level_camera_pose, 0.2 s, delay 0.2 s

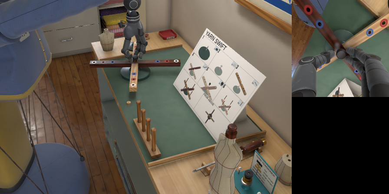R -70 747 1341, -1 100 0, 65 1 76, 33, tips 0 -28 177, 15 27 178, -15 27 178. Camera 862, -1 60 80, 100 2 0
R482687585499600500565501576033t500500500i500500500m500500500

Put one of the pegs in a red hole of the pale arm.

R483678576499600499565501576025t500505499i500496500m500496499
